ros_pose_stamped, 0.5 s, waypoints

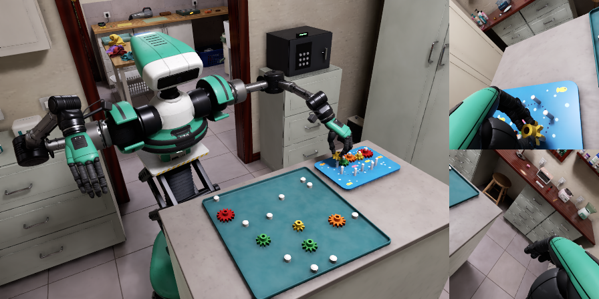R 359 -381 1148, 0 -1 -100, 100 -8 0, 96, tips 15 -12 123, 21 106 124, 4 106 125, -13 107 122, -28 104 102. L 516 467 959, 1 0 -100, -91 -41 0, 12, tips 15 -33 124, 24 -60 126, 6 -60 125, -10 -43 56, -22 -42 51. Base. Camera 1177 -467 1665, -72 45 -52, 57 82 -7
right_pose: {position: {x: 0.3592, y: -0.3807, z: 1.1481}, orientation: {x: 0.736, y: 0.677, z: -0.003, w: 0.001}}
right_gripper: {position: 0.0960}
right_thumb: {thumb_x: 0.0149, thumb_y: -0.0120, thumb_z: 0.1231}
right_index: {index_x: 0.0211, index_y: 0.1057, index_z: 0.1242}
right_middle: {middle_x: 0.0039, middle_y: 0.1063, middle_z: 0.1253}
right_ring: {ring_x: -0.0125, ring_y: 0.1067, ring_z: 0.1216}
right_little: {little_x: -0.0281, little_y: 0.1044, little_z: 0.1022}
left_pose: {position: {x: 0.5159, y: 0.4673, z: 0.9590}, orientation: {x: 0.840, y: -0.543, z: 0.004, w: 0.000}}
left_gripper: {position: 0.0125}
left_thumb: {thumb_x: 0.0147, thumb_y: -0.0325, thumb_z: 0.1243}
left_index: {index_x: 0.0242, index_y: -0.0598, index_z: 0.1256}
left_middle: {middle_x: 0.0059, middle_y: -0.0601, middle_z: 0.1254}
left_ring: {ring_x: -0.0099, ring_y: -0.0431, ring_z: 0.0557}
left_little: {little_x: -0.0217, little_y: -0.0416, little_z: 0.0506}
base: {forward: 0.0000, left: 0.0000, turn_left: 0.000}

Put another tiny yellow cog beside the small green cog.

left_pose: {position: {x: 0.5170, y: 0.4739, z: 0.9534}, orientation: {x: 0.848, y: -0.530, z: 0.001, w: -0.004}}
left_gripper: {position: 0.0000}
left_thumb: {thumb_x: 0.0159, thumb_y: -0.0415, thumb_z: 0.1218}
left_index: {index_x: 0.0231, index_y: -0.0546, index_z: 0.1241}
left_middle: {middle_x: 0.0058, middle_y: -0.0570, middle_z: 0.1241}
left_ring: {ring_x: -0.0100, ring_y: -0.0434, ring_z: 0.0556}
left_little: {little_x: -0.0210, little_y: -0.0407, little_z: 0.0510}
base: {forward: 0.0000, left: -0.0001, turn_left: 0.000}
